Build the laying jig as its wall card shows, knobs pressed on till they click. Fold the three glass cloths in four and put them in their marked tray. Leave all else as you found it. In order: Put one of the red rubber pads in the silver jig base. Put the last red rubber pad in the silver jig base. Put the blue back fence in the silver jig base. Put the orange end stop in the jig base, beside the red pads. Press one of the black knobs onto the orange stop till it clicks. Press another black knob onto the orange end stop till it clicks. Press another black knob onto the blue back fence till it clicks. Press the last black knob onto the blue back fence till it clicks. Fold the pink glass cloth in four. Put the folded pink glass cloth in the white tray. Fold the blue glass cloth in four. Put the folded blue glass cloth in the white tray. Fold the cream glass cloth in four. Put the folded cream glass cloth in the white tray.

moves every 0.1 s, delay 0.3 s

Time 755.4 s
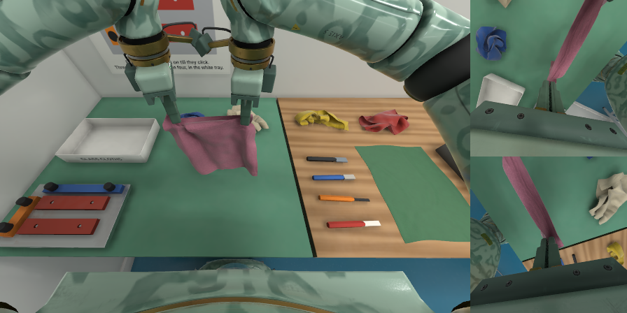C555 R506564321500600500516500599002e575527307 L465563321500600500527500404002e400529299 E500555

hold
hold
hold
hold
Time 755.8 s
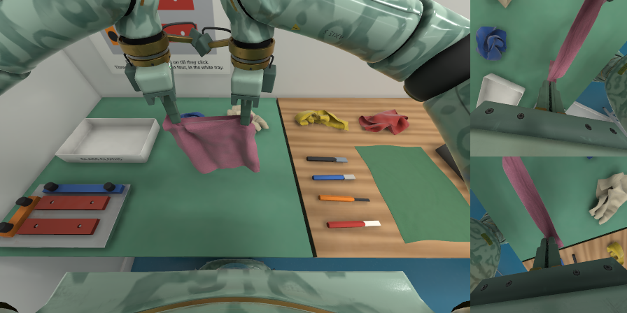C555 R506564321500600500516500599002e575527307 L465563321500600500527500404002e400529299 E500555

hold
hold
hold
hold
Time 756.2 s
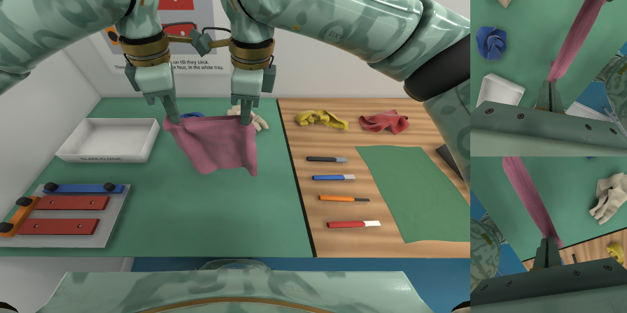C555 R506564321500600500516500599002e575527307 L465563321500600500527500404002e400529299 E500555

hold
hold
R500501503 L500500502
R500502506 L500502506500501500500
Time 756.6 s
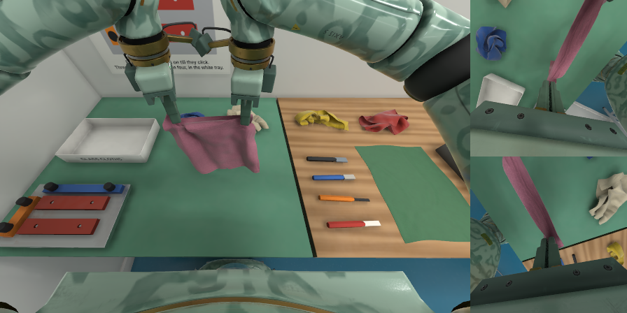C555 R506564321500600500516500599002e575527307 L465563321500600500527500404002e400529299 E500555

R500503510 L500504510
R500503513 L500504513500501500500
R500504515500499500500 L500504514501501500500
R501504515 L500505514501501500500
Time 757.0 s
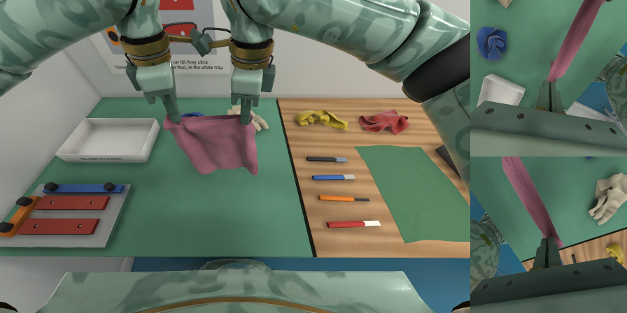C555 R506564322500600500516500599002e574527307 L465563323500600500527500404002e400530299 E500555

R501505515 L499505514501502500500e504501502
R500505514 L499505514e504500502
R500506513500499500500 L500506514
R500507512e496512501 L500508513
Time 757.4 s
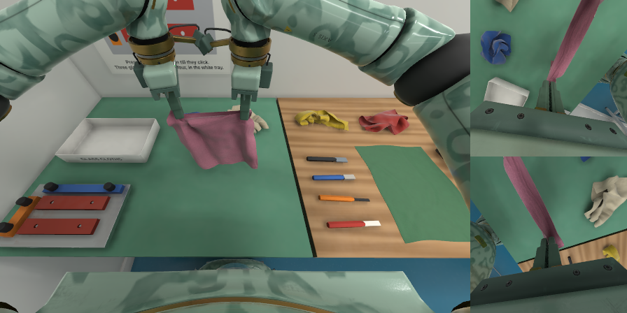C555 R506566328500600500515500599002e573529308 L465566328500600500525500403002e402532300 E500555

R500508512 L500508512
R500509510 L500509509
R500508505 L500508505
R500507500 L500507501
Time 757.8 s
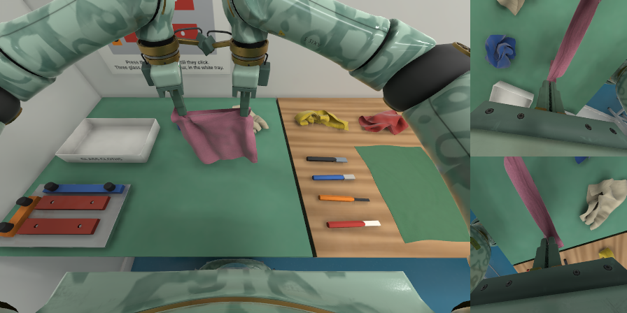C555 R506569334500600499514501599002e571533308 L465568335500600500524500403002e404534301 E500555

R500506495 L500506494
R500505490 L500505489
R500504486 L500504486
R501504485 L500504485
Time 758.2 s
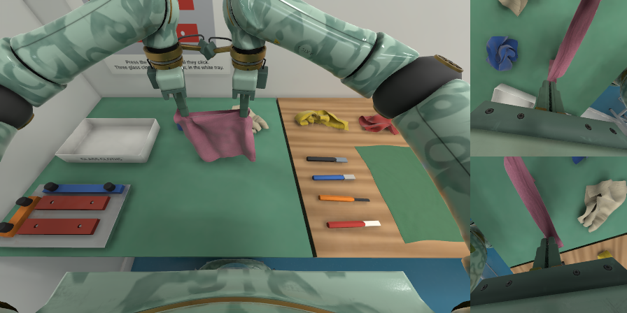C555 R506572337500600500514500599002e570536308 L465572337500600500524500403002e405537302 E500555

R501504484 L500504485
R500504484 L500504484
R500503484 L500504484
R500503484 L499504484
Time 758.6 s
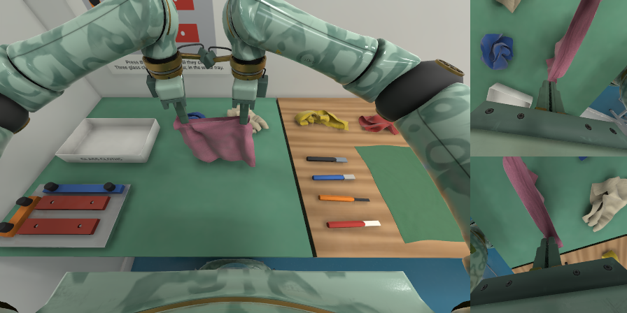C555 R506575332500600500514500599002e572537308 L465574332500600501524501403002e402538300 E500555

R500504484 L500504484
R500504485e503506499 L500504484e496504498
R500505485 L500505485
R500506485 L500506485
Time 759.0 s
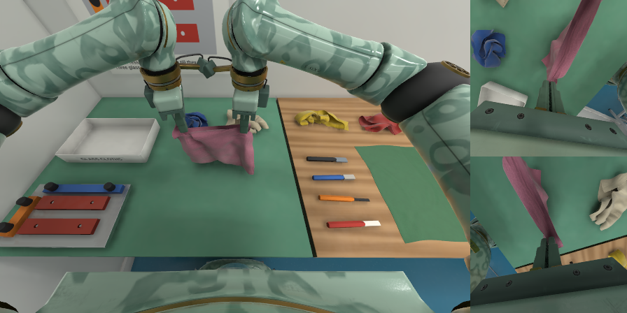C555 R506576326500600500514500599002e574538308 L465576326500600501524501403002e400538299 E500555

R500507486 L500507486
R500507486 L500507487
R500508487 L500508487
R500509487 L500509487
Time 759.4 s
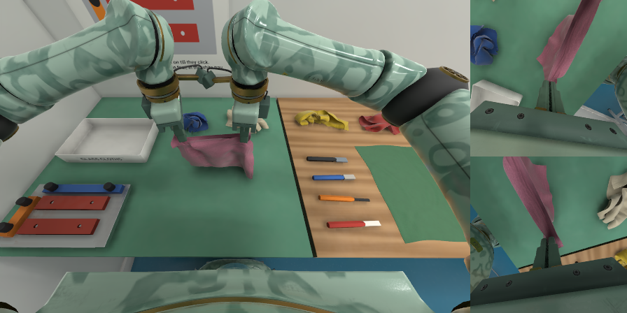C555 R506579319500600500514500599002e575540307 L465578320500600501524500403002e398540298 E500555

R500510487 L500510487
R500510487 L500510488
R501510488 L500510488
R500509488 L499510488
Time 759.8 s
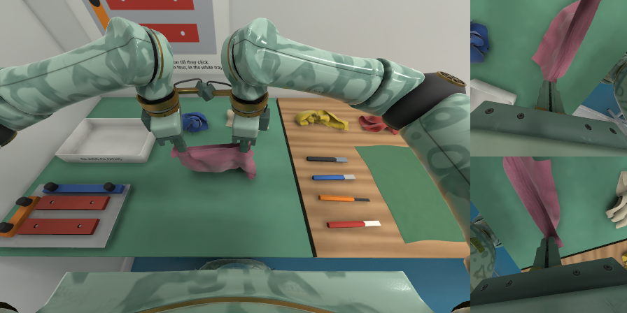C555 R506582314500600500514500599002e576542307 L465582314500600501524500403002e396542297 E500555

R500510487 L499510488
R500510487 L500510487
R500510488 L501510488e500510498
R500510489e500512498 L500511488499500501500e500511498
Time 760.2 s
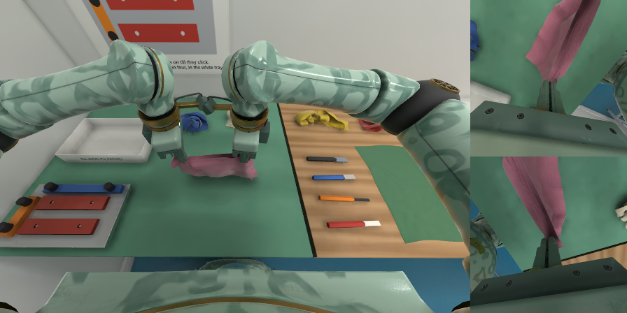C555 R506587309500600500514500599002e577544307 L465587309500600501524500403002e395544295 E500555

R500511489 L500511489
R500511489 L500511489
R500512489 L500511489
R500512490 L500512490
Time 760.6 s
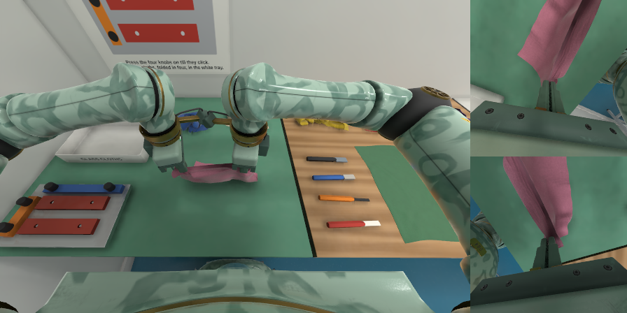C555 R506591304500600500514500599002e577548306 L465591304500600500524500403002e394548294 E500555

R500512490 L500512490
R500511490 L500512490
R500509492 L500509492
R500507493 L500507494
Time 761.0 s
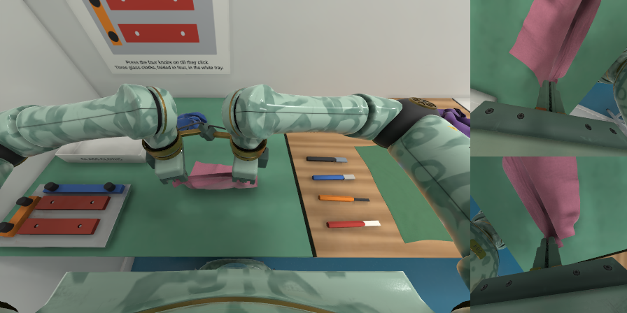C555 R506596300500600500514500599002e577552306 L465596300500600500524500403002e394552293 E500555

hold
R500501499
hold
hold
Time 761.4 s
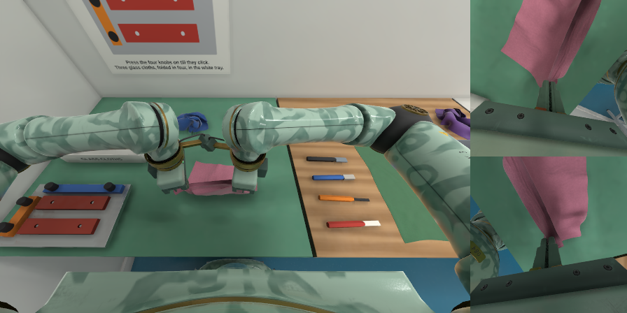C555 R506601297500600500514500599002e577555305 L465601297500600500524500403002e394555292 E500555

hold
R501499497 L501500497
R502499494 L502499494
R504499490 L503499490
R505499488 L504499487
R505499487 L504499487
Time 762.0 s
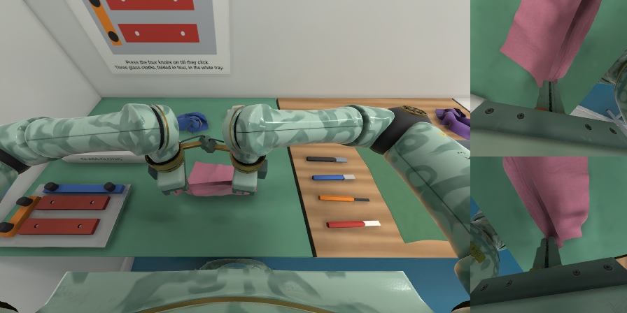C555 R506601296500600500514500599002e577555305 L465601296500600500524500403002e394555292 E500555

R505499487e503502499 L505499487
R505499487 L505499487
R505500486 L505499486
R505499487 L504499487
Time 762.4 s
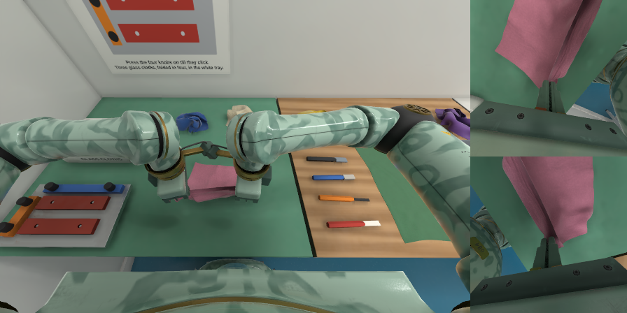C555 R508601292500600500514500599002e578554305 L467601292500600500524500403002e395554293 E500555

R505499487 L504500487e506503503
R504499489 L504500490
R503500492 L503499492
hold
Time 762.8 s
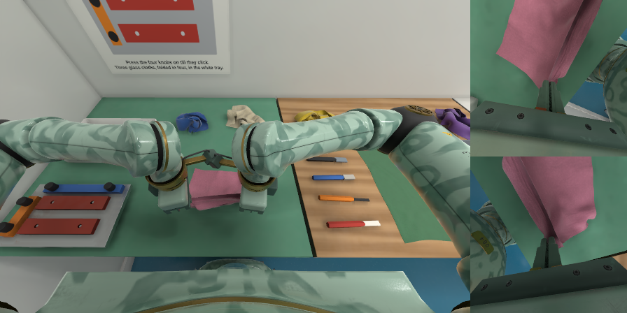C555 R510601286500600500514500599002e579555304 L469600287500600500524500403002e397554295 E500555

R500500498
R500499499
hold
hold
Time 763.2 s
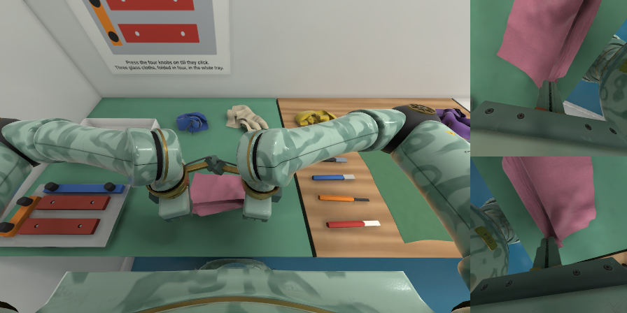C555 R511601283500600500514500599002e579554304 L470600283500600500524500403002e399554296 E500555

hold
hold
R498500498498500500500 L499500498499500499500
R497499497496500501500 L498499496497500499500
R495498495494500501500 L496498495495500499500
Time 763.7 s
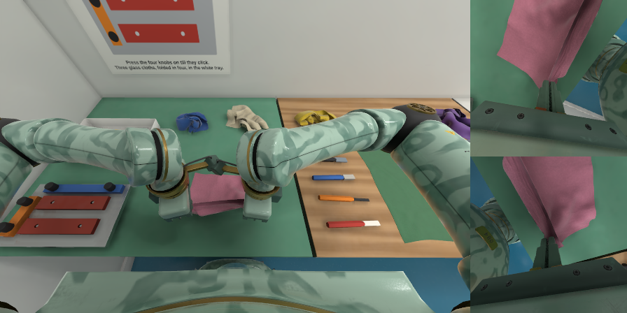C555 R511601283500600500514500599002e579554305 L470600283500600500524500403002e399554296 E500555

R494498494493500501500 L494498494493500498500
R492498493492500501500 L493498493492500498500
R492498493492500501500 L493498493492500498500
R493498493492500501500 L494498494492500498500
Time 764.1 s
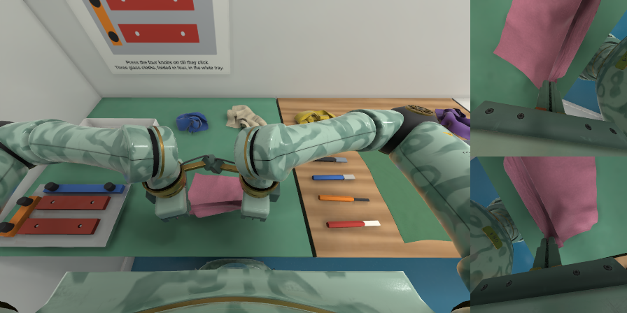C555 R509600282499600493514507599002e579555304 L469600282501600495524494403002e397555295 E500555

R494498493492500502500 L494498493492500498500
R493497494492500502500 L494498493492500498500
R493497494492500501500e496508499 L494498493492500498500
R493498493492500501500 L494498493492500498500
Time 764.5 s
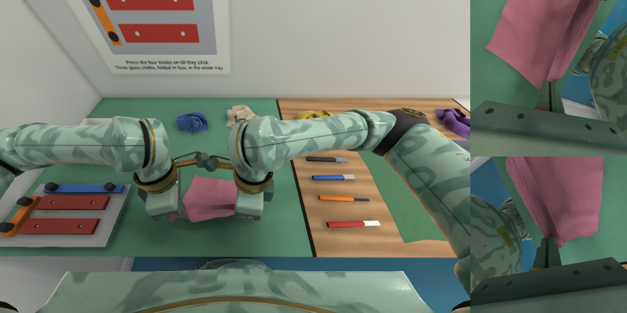C555 R506600279497598482514518597002e577556304 L466599279505598483524482404002e392556291 E500555

R493498493492500501500 L494498494492500498500
R493497493492501501500 L494498494492500498500
R493497493492500501500 L494498494492500498500
R494498495494500501500 L495498494493500499500
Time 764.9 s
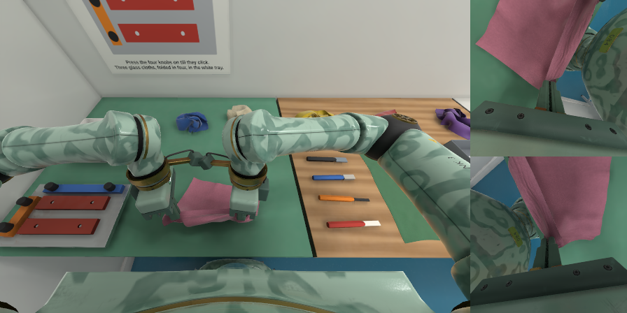C555 R503599276495595470513530594002e576559304 L463599277508596472523471407002e388556288 E500555

R496499496496500501500 L496498496495501500500
R498499498497500501500 L498499498
L500499499499500500500
hold
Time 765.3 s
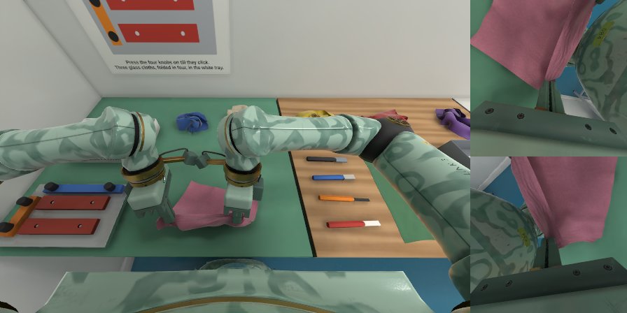C555 R501598274494592461513539591002e574561304 L461598274510592462522460411002e385556284 E500555

hold
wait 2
R502502499501501500500 L501502501501501500500
R504504500502502499500 L503504503503502500500
R505507500503503499500 L506507505504503500500
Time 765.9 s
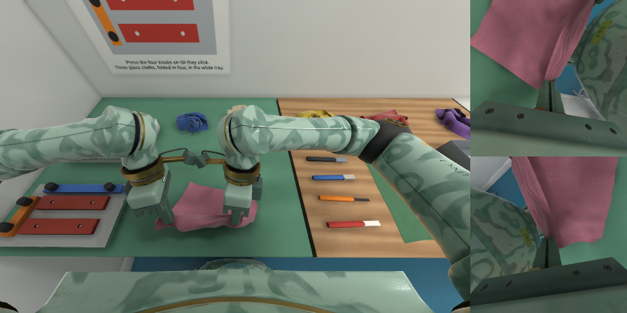C555 R500598274494591459513541590002e574562303 L461598274509591460522459411002e385556284 E500555

R506508501504503499500 L507508506504504501500
R507509501505503499500 L507509507505504501500
R508509502505504499500 L508509507505504501500e511510506
R508509501505504499500 L507509507505504501500e511510506
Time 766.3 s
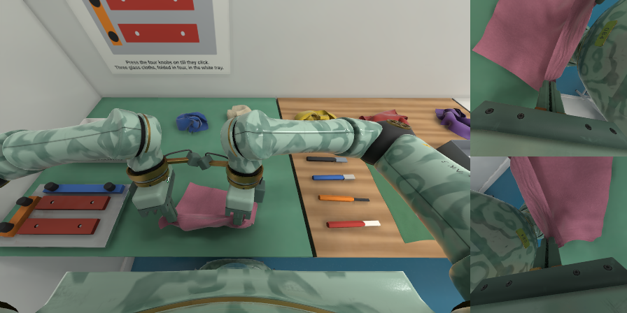C555 R502600274493592462516538591002e575562303 L462600276508593463519463409002e386557285 E500555

R507509502504504499500 L507509508505504501500
R506509503504504499500 L507509509505504501500
R506509504505504499500 L506508509505503500500
R507509505506503498500e505505496 L505507510506503500500
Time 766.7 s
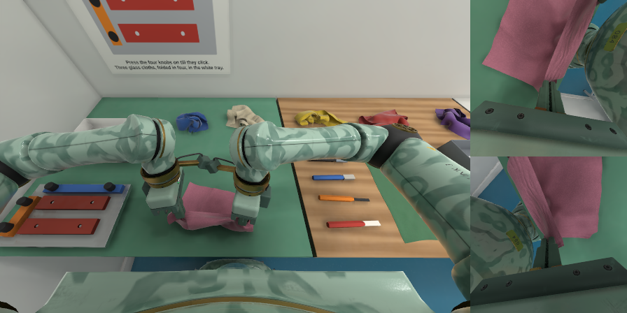C555 R505604275493595470522531592002e579563302 L465604279504595469514469406002e391561288 E500555

R506508506506502498500 L505507511506503500500
R505508507505502498500 L506508512506502501500
R505508508505503498500 L505508511505502501500
R506508508506503498500 L504507511505502500500
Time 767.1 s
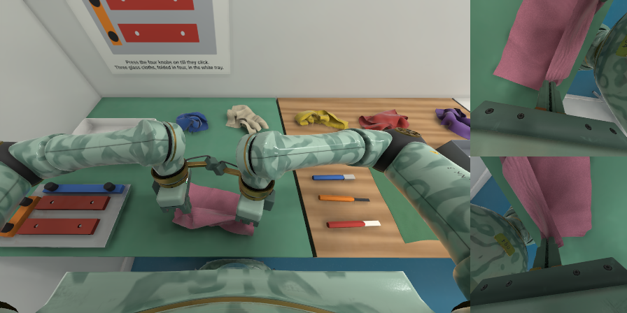C555 R508608277493597477527524593002e582565300 L468607283502597476509476403002e395563290 E500555

R505508508506502498500 L504507511506502500500
R504508508506502498500 L504508511506502500500
R504508508505502498500 L504508511506502500500
R504509508505502499500 L504509511506501500500
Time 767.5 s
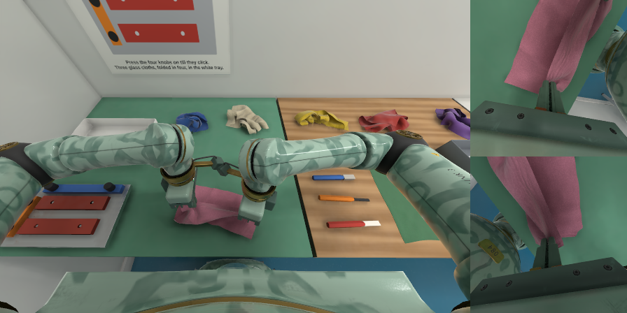C555 R510611280495599485531516594002e583566299 L470611288501599484507484402002e397565291 E500555

R504509508506502499500 L503509511506501500500
R503509507506502498500 L503509510506501500500
R503509507505502498500 L503509510506501500500
R502507506504501498500 L502508508504500501500
